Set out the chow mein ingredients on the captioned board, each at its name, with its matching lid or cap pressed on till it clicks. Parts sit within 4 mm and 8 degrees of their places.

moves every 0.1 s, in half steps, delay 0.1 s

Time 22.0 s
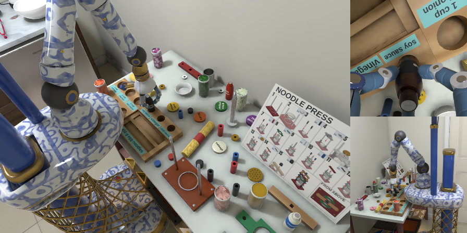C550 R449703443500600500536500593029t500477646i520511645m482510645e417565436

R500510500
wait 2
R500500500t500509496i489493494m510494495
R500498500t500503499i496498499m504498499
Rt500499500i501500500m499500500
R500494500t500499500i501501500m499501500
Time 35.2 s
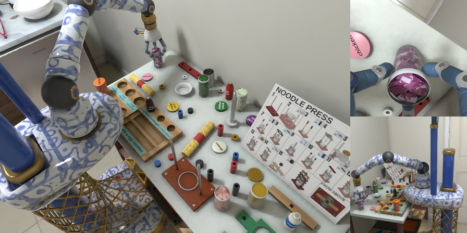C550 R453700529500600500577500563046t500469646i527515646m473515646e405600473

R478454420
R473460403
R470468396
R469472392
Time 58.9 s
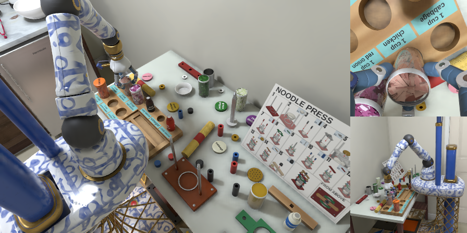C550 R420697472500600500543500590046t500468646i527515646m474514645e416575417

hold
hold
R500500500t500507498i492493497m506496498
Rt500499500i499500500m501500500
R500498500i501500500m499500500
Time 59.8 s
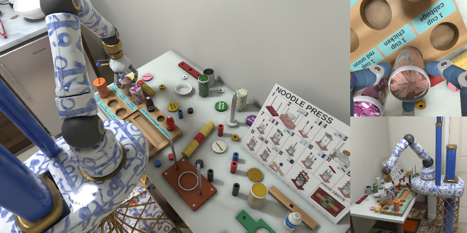C550 R420695472500600500543500590051t500466646i530517647m472516646e416574416

R509420514500484500500e502476470
R514430529500482500500t500498500i502502500m497502500
R520454543498480500500
R531490559498476500500
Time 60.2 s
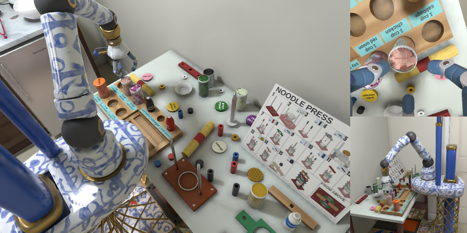C550 R422680477500600501532499595058t500463646i532518647m468518646e417569410

R537522569500472500500t500497500i502502500m497502501
R540546575500470500500t500495500i504503500m495503501
R541558578500468500500
R538568575500468498500m497502500
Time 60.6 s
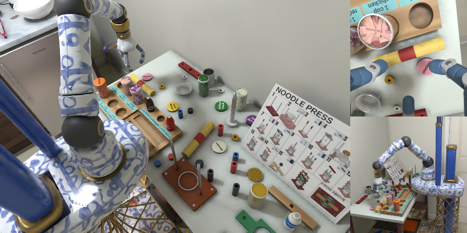C550 R430685491500600499512501599065t500459646i535520647m465520647e422578420

R533574566502470498500
R528582555502472500500i501500500
R522584541502476500500
R513574525502482498500
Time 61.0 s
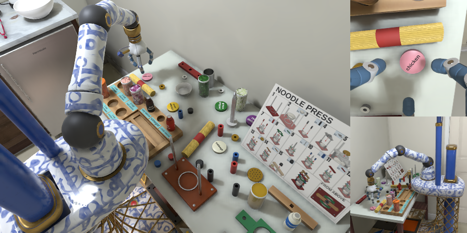C550 R437701504499600499491501600069t500457646i537521647m463521647e428597433

R504556511502488498500
R499530504
R500510500502498500500
R500500500
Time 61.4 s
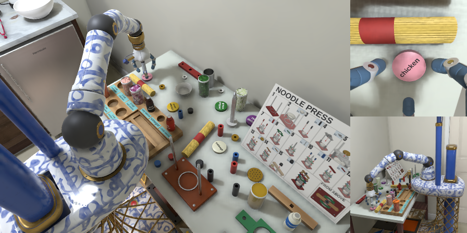C550 R438711507500600500484500599069t500457646i537521647m463521647e429607437

hold
R500502500
R500516500
R500528502
R500528502
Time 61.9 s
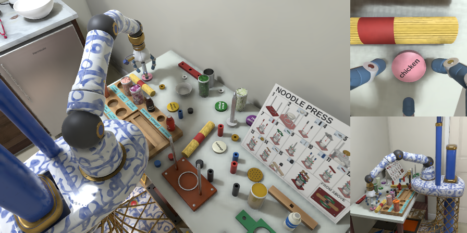C550 R438712507500600500484500599069t500457646i537521647m463521647e430607438

R500524500
R500520498
R500520500t500502500i498499500m503499500
R500514500t500508500i493496500m507496500
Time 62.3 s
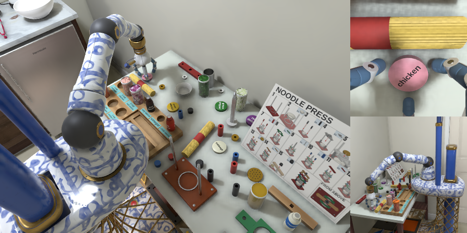C550 R438718507500600500484500599069t500457646i537521647m463521647e430611439

R500506500t500512500i490494500m510494500
Rt500512500i490494500m510494500
R502504498t500502499i497498499m503498499
Rt500508497i488494496m512493495
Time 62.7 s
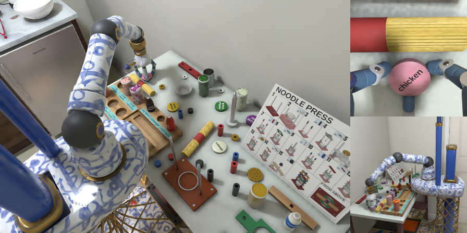C550 R438719507499600500484499599053t500467647i531518647m470518647e430612439

Rt500516494i478488491m522487490
R502500498t500520493i474486489m525485488
R500484498
R499462496
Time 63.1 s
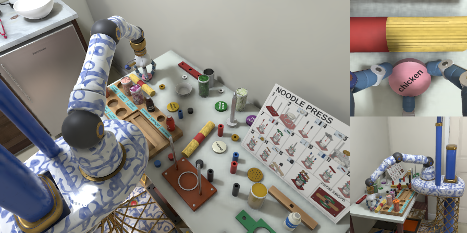C550 R438720507500600500484500599050t500468646i530517646m471516646e430612439

R495436487m525486489
R489420475
R481412461
R476414450
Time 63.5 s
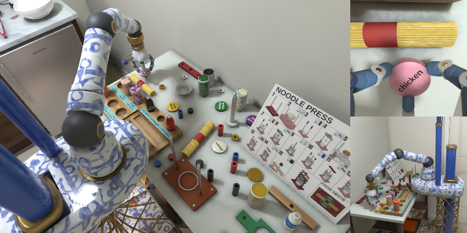C550 R437708505500600501484499599050t500468646i530517646m471516646e429602435

R471420441
R468424436
R467428432498502502500
R465432432
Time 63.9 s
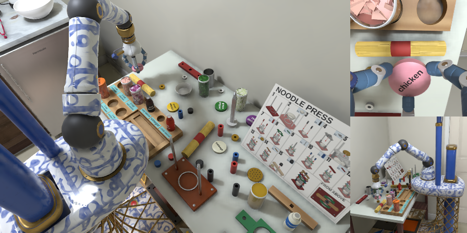C550 R431691493500600501483499599050t500468646i530517646m471516646e426583424

R465440432
R469456434
R472484445e482468460
R478510457e484484480
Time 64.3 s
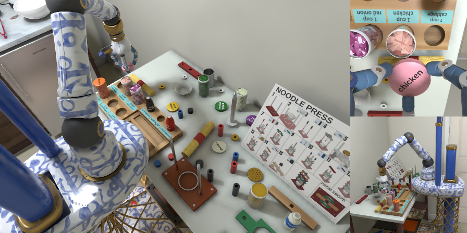C550 R424679479500600501484499599050t500468646i530517646m471516646e422570411

R487530475
R494538489
R499528496
hold
